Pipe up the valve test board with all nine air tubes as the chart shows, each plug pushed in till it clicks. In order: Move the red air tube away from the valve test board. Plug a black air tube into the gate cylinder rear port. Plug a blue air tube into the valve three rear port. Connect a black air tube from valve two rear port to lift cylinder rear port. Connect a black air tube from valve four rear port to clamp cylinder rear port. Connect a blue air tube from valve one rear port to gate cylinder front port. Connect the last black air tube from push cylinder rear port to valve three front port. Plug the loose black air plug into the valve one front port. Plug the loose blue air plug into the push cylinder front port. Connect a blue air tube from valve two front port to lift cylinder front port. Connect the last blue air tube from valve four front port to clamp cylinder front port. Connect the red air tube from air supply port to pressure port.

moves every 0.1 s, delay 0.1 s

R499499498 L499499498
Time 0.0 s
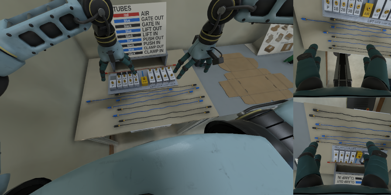C560 R550580330500600500404500471112t519434631i519566631m481566631r481434631e609514282 L471579326500600500596500529112t519566631i519434631m481434631r481566631e411536279 E484560

R499496498 L499497499
R499489499e499490501 L499490499e501491500
R500480499e499481501 L499480499e501482500
R500472499e499473501 L499472498e501474500
R500470498e499471501 L499469498e501472500
R499471498e499472501 L500472498e500473500
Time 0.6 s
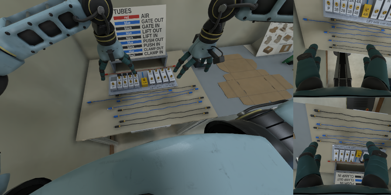C560 R550579330500600500404500471112t519434631i519566631m481566631r481434631e609514281 L470578326500600500596500529112t519566631i519434631m481434631r481566631e411536279 E484560

R499478498e499475502 L500478498e500477501
Le499487500
hold
hold
L499499499
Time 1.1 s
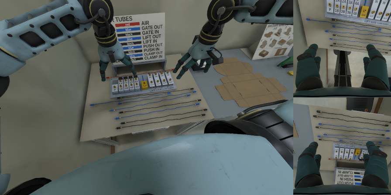C560 R550580330500600500404500471112t519434631i519566631m481566631r481434631e609514282 L471580326500600500596500529112t519566631i519434631m481434631r481566631e411536279 E484560

hold
hold
hold
B503495496
B510483487
B519469477
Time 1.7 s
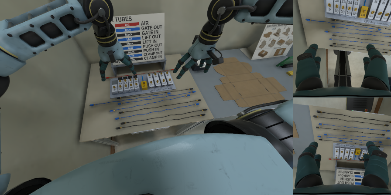C560 R550580330500600500404500471112t519434631i519566631m481566631r481434631e609514283 L471579327500600500596500529112t519566631i519434631m481434631r481566631e412536279 E484560

B525459470
B526456468
B523461471
B517472479
hold
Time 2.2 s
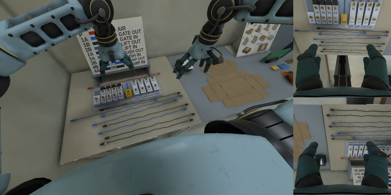C561 R550581329499600499404499471112t519434631i519566631m481566631r481434631e605514278 L470580326499600499596501529112t519566631i519434631m481434631r481566631e407536274 E484560

hold
hold
hold
hold
hold
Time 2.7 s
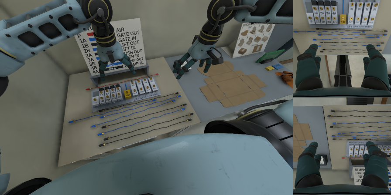C560 R550579330500600500404500471112t519434631i519566631m481566631r481434631e610514283 L471579327500600500596500529112t519566631i519434631m481434631r481566631e413536281 E484560

hold
hold
hold
hold
hold
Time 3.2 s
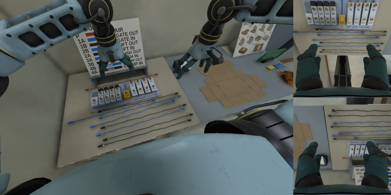C560 R550580330500600500404500471112t519434631i519566631m481566631r481434631e609514282 L470579326500600500596500529112t519566631i519434631m481434631r481566631e411536279 E484560

hold
E502500
E518500
E542500
E563500
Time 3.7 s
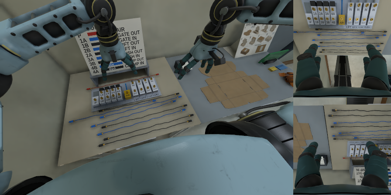C560 R553580328500600500403500474112t519434631i519566631m481566631r481434631e610514278 L473579327500600500597500526112t519566631i519434631m481434631r481566631e413536282 E485560

E565500
E546500
hold
hold
hold
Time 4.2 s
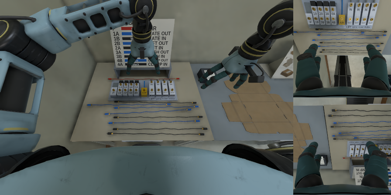C560 R575580312500600500400500499112t519434631i519566631m481566631r481434631e618514250 L498579331500600500600500501112t519566631i519434631m481434631r481566631e428536303 E500560

hold
hold
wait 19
R498502504502500503500t500507500i500493500m500493500r500507500 L487498507500497499500t500493500i500507500m500507500r500493500
R496506509504500506500t500512500i500488500m500488500r500512500 L475496516500493498500t500488500i500512500m500512500r500488500
R495510516506500509500t500511500i500489500m500489500r500511500 L459494527499488496500t500488500i500512500m500512500r500488500
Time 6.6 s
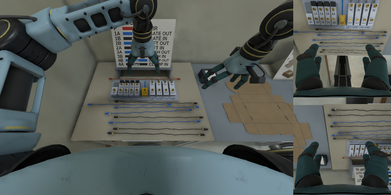C560 R575580313498600501400498500108t519438631i519562632m481562632r481438632e618514249 L497579333500600500600500502108t519562631i519438631m481438631r481562631e428536303 E500560

R494513521507500511500t500511499i500489499m500489499r500511499 L448492533498485494500t500489500i500511500m500511500r500489500
R494515523508500513500t500511500i500489500m500489500r500511500 L440489535496484492500t500489499i500511500m500511500r500489500
R495516524509500513500t500511494i500489496m500489496r500511496 L439487534496484489500t500489494i500511496m500511496r500489496
R495517522509501513500t500513487i500488489m500488489r500512489 L448483529495485485500t500488488i500511491m500511491r500489491
R496517521510501513500t500516483i500484484m500484484r500516484 L461479523496487482500t500484483i500515484m500515484r500485484
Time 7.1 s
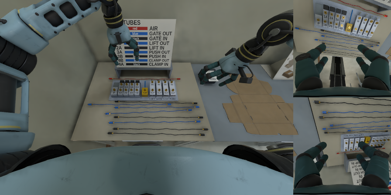C560 R573586322481598510402481499070t519458628i519544630m481544630r481456630e622520251 L476575346512599496597489523071t519542628i519456630m481456630r481544630e415538299 E500560

R496517520510501513500t500513486i500485484m500485484r500515484 L480476517496490479500t500487486i500515484m500515484r500485484
R497517520510501513500t500509490i500489488m500489488r500511488 L495474512496492477500t500490490i500512487m500512487r500488487
R497517518510502513500t500508495i500492492m500492492r500508492 L508473508495493476500t500492495i500508491m500508491r500491491
R497518517510502513500t500508497i500492495m500492495r500508495 L513471506495494476500t500492497i500508495m500508495r500492495
R496518515511502513500t500503499i500492498m500492498r500508498 L516470504495495475500t500498499i500508498m500508498r500492498
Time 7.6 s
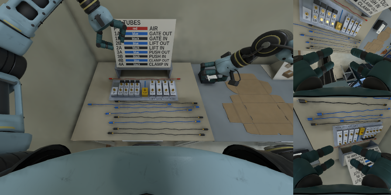C560 R571594331464590523407464497033t519476610i519525611m481525611r481475611e625529251 L471565353543590493585463538033t519523610i519474611m481474611r481526611e408540296 E500560

R496517514511503513500t500504500i500498499m500498499r500502499 L517470503494495475500t500496499i500503499m500503499r500497499
R495516512511503512500t500502500i500498499m500498499r500502499 L516470502494495475500t500498500i500502499m500502499r500498499
R495516510511504512500t500504498i500496497m500496497r500504497 L515470501493495476500t500495498i500504497m500504497r500496497
R495516509511504512500t500501499i500497499m500497499r500503499 L513470501493495476500t500499499i500503499m500503499r500497499
R495515507511504512500t500502498i500495498m500495498r500505498 L512469501493495475500t500498499i500505498m500505498r500495498
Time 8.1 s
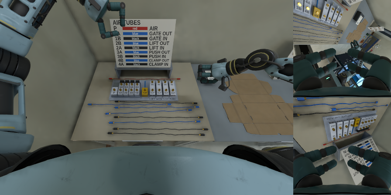C560 R569601338450578537415448494021t519482608i519519608m481519608r481481608e627539249 L478552355572569491564440547021t519518608i519481608m481481608r481519608e408543296 E500560

R495514505511505511500t500499501i500500501m500500501r500500501 L512470500492496475500t500501501i500500501m500500501r500500501
R495513504511506510500 L510471500492496475500
R495512503511507510500 L509473501492497475500
R497511503511507509500i500501501m500501501r500499501 L506475502492497475500i500499501m500499501r500501501
R499510503511508509500 L504478502492497475500
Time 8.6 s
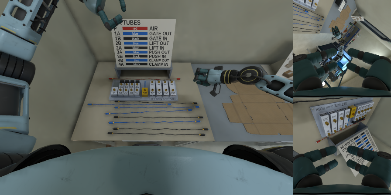C560 R567607341442563552423437491020t519482609i519518608m481518608r481482608e629549245 L484539356591539489538428558020t519518609i519482609m481482609r481518609e407548296 E500560

R501510502511509508500 L503482502491497476500
R504509503511510507500e500515490 L501488503491496476500
R505509502510511506500e499514491 L500494504490496476500e497525495
R507508503510512506500e499514491 L499505506488496477500
R507508503509512506500 L499515507487496478500
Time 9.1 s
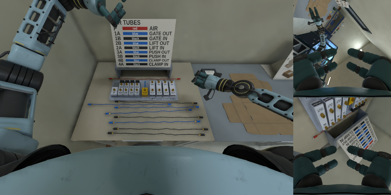C560 R568611344444547568429430491021t519482609i519518609m481518609r481482609e629556241 L485532358600505492509428568021t519518609i519482609m481482609r481518609e406557295 E500560

R508507503509512506500 L499527508485495479500
R508507503509512505500 L500535507484494480500
R507506503509513505500 L500541506483493482500
R505505504508513506500 L500544503482493483500
R504504504508513506500 L499545500482493484500
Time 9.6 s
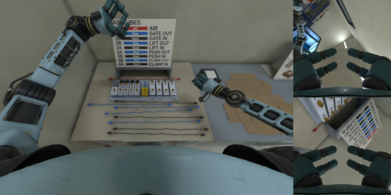C560 R572614346455533583434425494021t519482609i519518609m481518609r481482609e627564237 L485544361597475502484446582021t519518609i519482609m481482609r481518609e406572290 E500560

R503504505508513506500 L498545498482492484500
R501503506507513506500 L497544498481491485500
R498501507507513506500 L495542498481490486500
R494501507506513506500 L494539499480489488500
R491501506505514506500 L493537500480489489500
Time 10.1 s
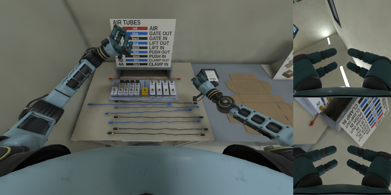C560 R573615350469520593440420497021t519482609i519518609m481518609r481482609e625572237 L484562362588458523464475590021t519518609i519482609m481482609r481518609e406588280 E500560

R485502505503514506500 L492534501480488490500
R480501504501515506500 L492532502480488491500
R474501503499514506500 L493530503479488492500
R470500502496514506500 L494528504479488492500
R468500501493513505500 L494527505479488493500
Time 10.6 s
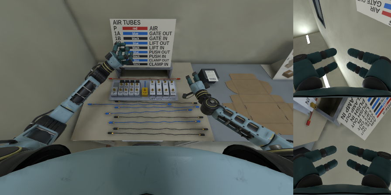C560 R566615352487516598448415507021t519482609i519518609m481518609r481482609e619585239 L481576364575458550448508585021t519518609i519482609m481482609r481518609e406598268 E500560

R468500501491512505500 L494525505479488493500
R470501500489510505500 L495523505478489493500
R472501500488509505500 L496522506478489493500
R475501501487508505500 L496521506477489494500
R478501501487507505500 L495520506477489494500
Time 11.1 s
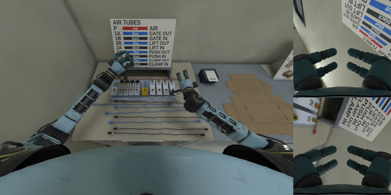C560 R554616353502529596457414527021t519482609i519518609m481518609r481482609e609597246 L478587368561470573437538568021t519518609i519482609m481482609r481518609e409604260 E500560

R480502502486506504500e480510523 L494519505477490494500
R482502502486505504500e482508523 L493518505477490494500
R484503502485504504500 L493517505477490495500
R487503503485503505500 L492518504477490495500
R489502503485502505500 L491517503477491495500
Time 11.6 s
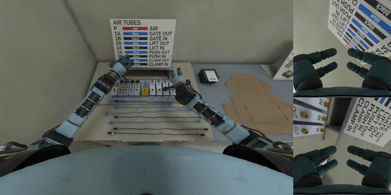C560 R547618354507548588465419547021t519482609i519518609m481518609r481482609e601602255 L476595371548493588433562541021t519518609i519482609m481482609r481518609e412607256 E500560

R491502503485502505500 L490517503477491494500e510505500
R492502503485502505500 L490516502477491494500e510504502
R494502503485502505500 L489517501477491494500
R496502504485501505500 L488516500477491495500
R498502504485501505500 L487516499476491495500
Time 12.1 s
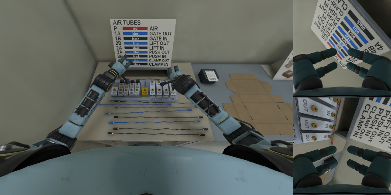C560 R543620355505566575472429565021t519482609i519518609m481518609r481482609e594603263 L471604372537520591436576509021t519518609i519482609m481482609r481518609e415609256 E500560

R500502503485501506500 L486516499476492494500
R501503503485500506500 L485516498476492494500
R503504503485500507500 L484517496476493494500
R505505502485500507500 L483516495476493495500
R507505502486500507500 L482517494476493495500
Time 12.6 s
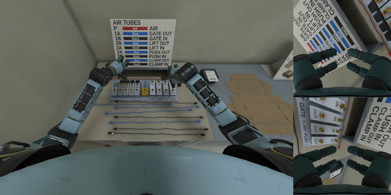C560 R543622357499581559478443579021t519482609i519518609m481518609r481482609e591602269 L464611371530547583444579475021t519518609i519482609m481482609r481518609e416608259 E500560

R508506501486500507500 L482517494476493495500
R510508501486499508500 L481518493476493494500
R511511500486499508500 L479519492476494494500
R513513498486499508500 L478522490475494494500
R514515496487499508500 L477525488475494494500
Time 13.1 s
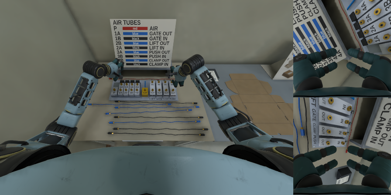C560 R546626357489591541483458589021t519482609i519518609m481518609r481482609e590600272 L456620368528571565454569444021t519518609i519482609m481482609r481518609e415605264 E500560

R515518495487499508500 L476529486475494494500
R516521493487499508500 L475531485476494495500
R517523492487499509500 L474532483476495495500
R518524490487499509500 L474533481476495494500
R519526488487499509500 L473533479476495493500
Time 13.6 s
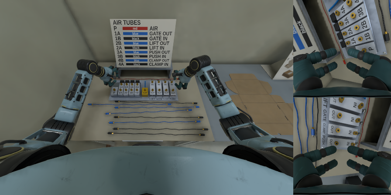C560 R553634355478595522485474596021t519482609i519518609m481518609r481482609e591600272 L446633362530587539465548420021t519518609i519482609m481482609r481518609e414603267 E500560

R519527486487500509500 L473533476476494493500
R520528483488500510500 L472532473475494493500
R520529481488500510500 L472531471476494493500
R521530478488499510500 L472530469476494493500
R520530478489500510500 L473528468477495493500
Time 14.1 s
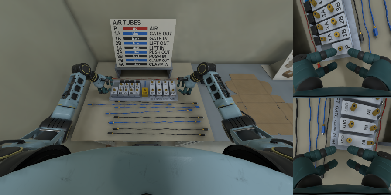C560 R561646348464593505487490599021t519482609i519518609m481518609r481482609e592600270 L435647351538592511476521405021t519518609i519482609m481482609r481518609e412602268 E500560

R517525480491500509500 L478522472481496494500
R512518484494500507500 L484515478486497495500
R507509490 L492508486492498497500
R503504495498500501500 L496503493
hold
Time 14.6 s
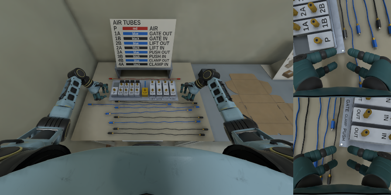C560 R566655341454589495487499599021t519482609i519518609m481518609r481482609e594601268 L428655341545589493482501402021t519518609i519482609m481482609r481518609e410600269 E500560

hold
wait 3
R500499498
L500499498
R500499498
hold
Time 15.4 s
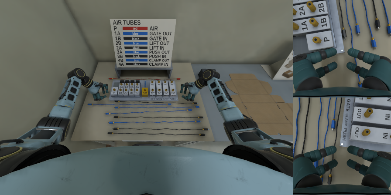C560 R566655341455589494487500599021t519482609i519518609m481518609r481482609e594601268 L427655341545589492482500402021t519518609i519482609m481482609r481518609e410600269 E500560

hold
hold
B506500500
B515500500
B526500500
B536500500
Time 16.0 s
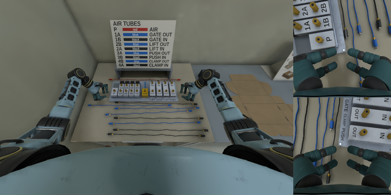C560 R566654342455589495488500599021t519482609i519518609m481518609r481482609e594601269 L427655342545589492482501402021t519518609i519482609m481482609r481518609e410600270 E500560

B545500500
B550500500
B552500500
B553500500
B551500500
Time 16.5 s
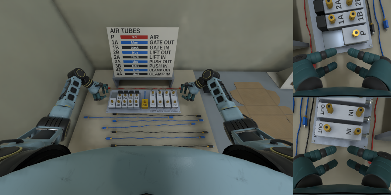C560 R566655341455589494487500599021t519482609i519518609m481518609r481482609e594601265 L427655341545589492482500402021t519518609i519482609m481482609r481518609e410600266 E500560

B546500499
B539500499
B530500500
B520500500
hold
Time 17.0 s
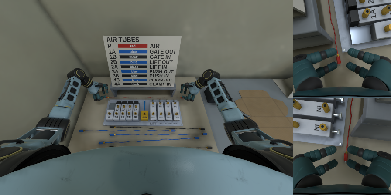C560 R566655340455589494487500599021t519482609i519518609m481518609r481482609e594601265 L427655340545589492482500402021t519518609i519482609m481482609r481518609e410600266 E500560

hold
hold
hold
hold
hold
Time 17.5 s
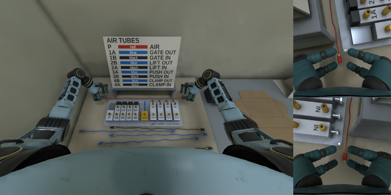C560 R566654341455589494487500599021t519482609i519518609m481518609r481482609e594601268 L427655341545589492482500402021t519518609i519482609m481482609r481518609e410600270 E500560

hold
hold
hold
R499509500t500501499i500498499m500498499r500502499 L501508500500498500500t500499499i500502499m500502499r500498499
R499519503500501500500t500504498i500494497m500494497r500506497 L501518502500497500500t500496498i500506497m500506497r500494497
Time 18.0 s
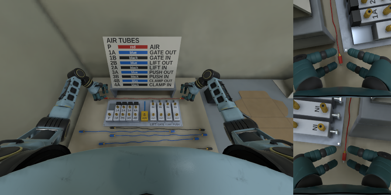C560 R566655341455589494488500599021t519482609i519518609m481518609r481482609e594601268 L427655341545589492483500402021t519518609i519482609m481482609r481518609e410600269 E500560

R498527504500502500500t500502499i500498499m500498499r500502499 L501526504500495500500t500499500i500502499m500502499r500498499
R499528504t500504498i500494497m500494497r500506497 L501528504500495500500t500496498i500506496m500506496r500494496
R499525502t500500501i500499501m500499501r500501501 L501526502t500500501i500501501m500501501r500499501
R500522500501501500500t500503499i500495498m500495498r500505498 L501522500t500497499i500505499m500505499r500496499
R500517499t500500501i500500501m500500501r500500501 L500517499t500500501i500499502m500499502r500501502
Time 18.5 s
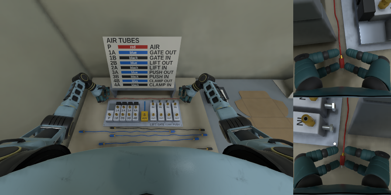C560 R566665343454589495489500599012t519485607i519513607m481513607r481487607e590601270 L428665343546588494488500401012t519515608i519487607m481487607r481513607e413601271 E500560

R500512498t500500501i500503502m500503502r500497502 L500512498t500500501i500498502m500498502r500502502
R500509499t500499502 L500509499r500503502
R500508499 L500508499t500501501
R500506499i500501501m500501501r500499501 Lm500498502
L500506499r500502502
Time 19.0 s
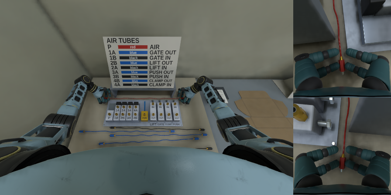C560 R565670344454589496490499599014t519485609i519515609m481514608r481486607e588602272 L428670343546589495488500401013t519515609i519486609m481486607r481514607e415601274 E500560

Rm500501502
R501505500499500500500m500501503r500498503 Lm500497503r500502503
hold
Rr500498504 Lm500496504r500503504
Rm500502504r500497504
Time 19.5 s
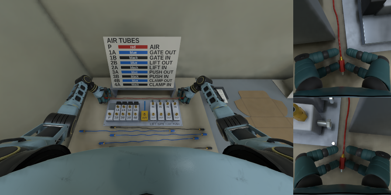C560 R565670344455589496490499599014t519485609i519515609m481514608r481486607e588602273 L428670344545589495488500401014t519515609i519486609m481486607r481514607e415600275 E500560

R500502499 L499502499m500496505r500503505
R500497499m500503504r500497504 L500497499r500504505
R500494499r500497504 L500494499m500495505r500504505
Rr500497504
L500496498m500496503r500504503
Rm500500499r500500499 L500497497
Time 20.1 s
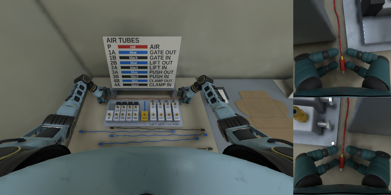C560 R566668343455589495490500599014t519485609i519515609m481516611r481483612e589602270 L428668343545589495488500401014t519515609i519486609m481483611r481517611e414601272 E500560

Rm500499498r500502498 Lm500500499r500499499
Rr500502497 Lm500503497r500498497
Rt500505500i500495500m500494499r500507498 Lt500495500i500505500m500508497r500492497
Rr500506499
Rt500505500i500495500m500494500r500505500 Lt500495500i500505500m500506499r500494499
